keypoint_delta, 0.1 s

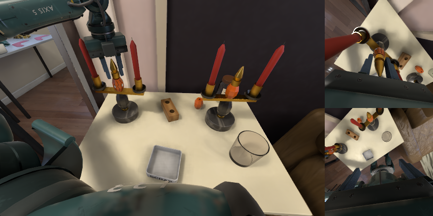R 170 -37 193, 0 100 0, 90 0 -43, 110. L -167 243 420, 1 100 0, 89 -1 45, 34. Base. Head 26 45. Camera 455, 0 70 71, 100 0 0

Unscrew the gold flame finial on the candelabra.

R500500500 L500500500512500474488500527 B500500500
